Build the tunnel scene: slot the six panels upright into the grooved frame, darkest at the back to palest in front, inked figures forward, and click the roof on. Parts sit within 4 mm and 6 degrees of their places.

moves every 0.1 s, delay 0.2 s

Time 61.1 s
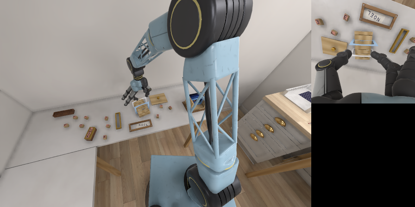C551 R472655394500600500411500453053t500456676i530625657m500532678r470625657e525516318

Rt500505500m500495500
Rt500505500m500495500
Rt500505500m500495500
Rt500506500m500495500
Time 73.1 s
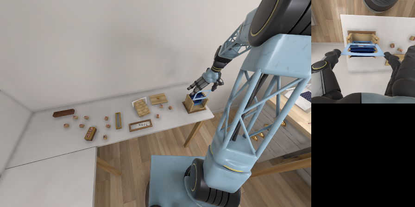C551 R591648406493600499404493475128t500422676i530623659m500573678r470617664e566512317

R497505499501500497500
R497504499501500497500
hold
R499500500
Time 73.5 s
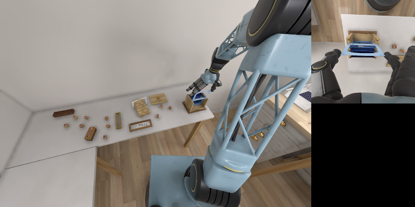C550 R590650406498600500403498475128t500422676i530623659m500573678r470617664e564512317

hold
hold
R499507500499500499500
R498514500499500498500
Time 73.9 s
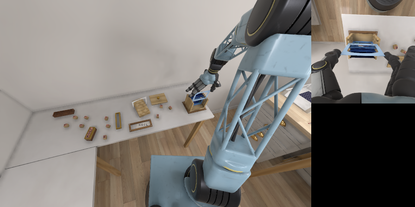C551 R589650406499600501403499474128t500422676i530623659m500573678r470617664e563512316

R498522500
R500525500
R501527499
R501527499
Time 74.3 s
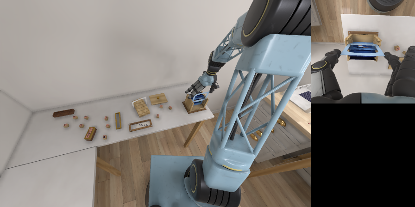C551 R589657406501600500403501474128t500422676i530623659m500573678r470617664e564514321

R500523499
R500516500r500504496
R500508500m500499500r500502499
Rt500499500m500501500r500501500
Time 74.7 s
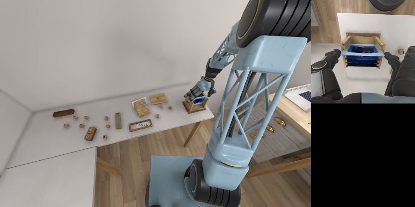C551 R589667406501600500403501475128t500422676i530623659m500573678r470617664e565517326

hold
Rt500498500m500501500
Rt500498500m500502500
R500500500t500496500m500504500
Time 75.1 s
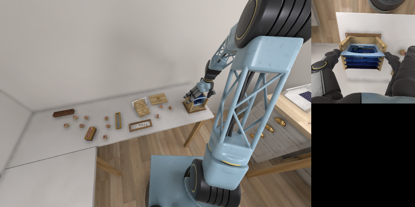C550 R589668406501600500403501475129t500421676i530623659m500574678r470617664e565518327

Rt500495500i500501499m500507500r500503497
Rt500497500r500506495
Ri500502498
Rr500505496
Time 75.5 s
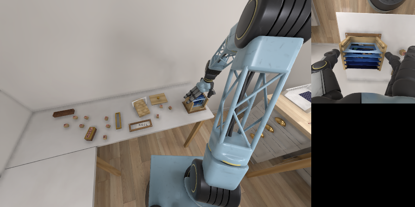C551 R589668406501600500403501474139t500417676i530623659m500579678r470616664e565518327

Rr500505495
Ri500503497
Rr500504497
Rr500503497
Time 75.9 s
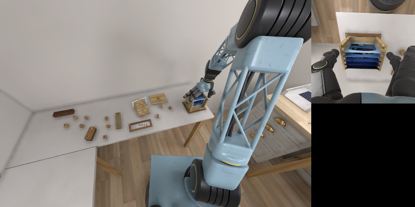C551 R589668406501600500403501474142t500416676i530622659m500582678r470621660e565518327

Ri500504496r500505496
hold
R500498500
R498490500
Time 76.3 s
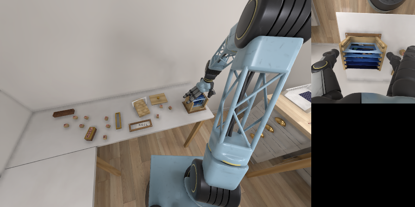C551 R589668406501600500403501474142t500416676i530622659m500582678r470624658e565518327

R494480500
R484476500
R473479501500499500500
R460487501500498500500e481493491
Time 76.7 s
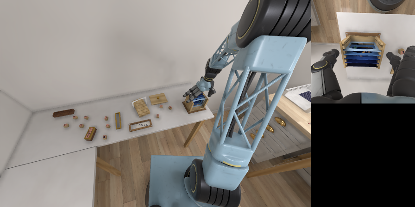C550 R587663406501600500403501475142t500416676i530622659m500582678r470625657e563515323

R451493501500498500500e478495494
R445497501500498500500
R444499501499497500500
R443500502499497500500
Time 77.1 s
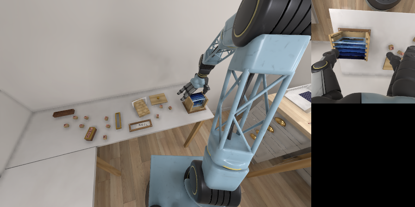C550 R570658406501600501404501472142t500416676i530622659m500582678r470625657e555513319

R442500502500497501500
R442500501500497501500
R443500501500496501500
R443500502500496500500
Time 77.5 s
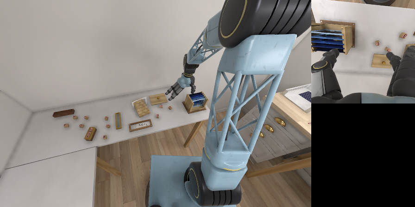C551 R547658406501600500405501469142t500416676i530622659m500582678r470625657e548513319

R443500502500497500500
R443500501500497501500e478504503
R443500501500497501500
R443500501500496501500
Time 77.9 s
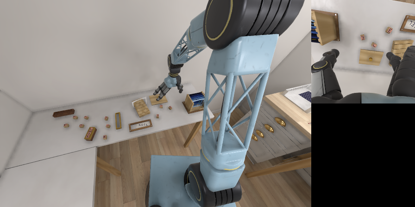C550 R523658407501600500407501464142t500416676i530622659m500582678r470625657e539514320

R442499501500496501500
R443500501500497501500
R443500502500497500500
R443501502500497500500
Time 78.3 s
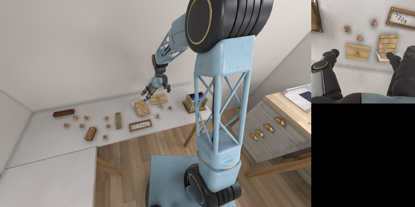C551 R500658407500600500409500460142t500416676i530622659m500582678r470625657e531517323

R444501502501497501500
R447504500501498501500e474511507
R453508500500498501500e475513508
R465515501500498500500
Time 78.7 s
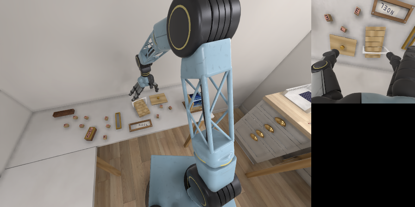C551 R477658407500600500410500456142t500416676i530622659m500582678r470625657e521521326

R479519501
R492521500
R498520500
R501514500
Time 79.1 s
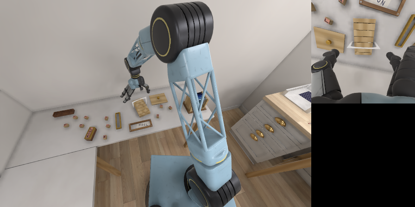C551 R464664407501600500411501454142t500416676i530622659m500582678r470625657e514526330

hold
hold
hold
R500508500500499501500
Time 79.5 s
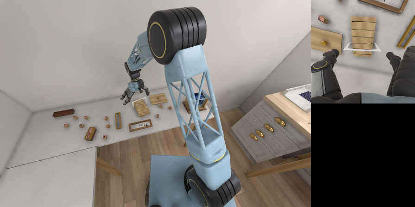C550 R464669407501600500411501454142t500416676i530622659m500582678r470625657e513528331

R500515500t500502500i500503497m500497500
R501518500t500501500i500502498m500497501r500499501
R500514500t500501500i500501499r500497502
R500508499i500503497r500499500
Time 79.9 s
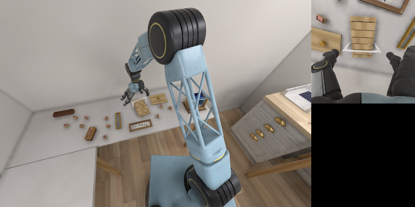C551 R464673407500600500411500453139t500417676i530622660m500580678r470625657e513530333

Rt500501500i500505496r500501499
hold
Ri500504496
Rt500501500i500501499
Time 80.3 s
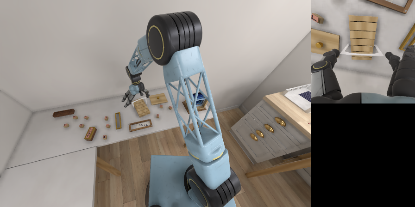C551 R464676407500600500411500454137t500418676i530623659m500579679r470624657e512530334

Rt500504500m500496500
Rt500505500
hold
Rt500499500i500499501m500501500r500499501
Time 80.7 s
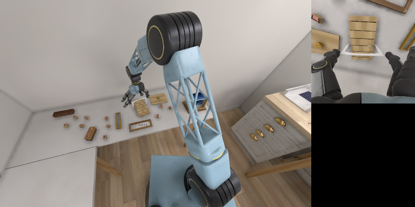C551 R464676407500600500411500453133t500421676i530625657m500577679r470625656e512530334

Rt500499500i500497502m500501500r500497503
Rm500499500
Ri500497502m500499500r500496503
Rt500501500i500503498m500500499r500501499
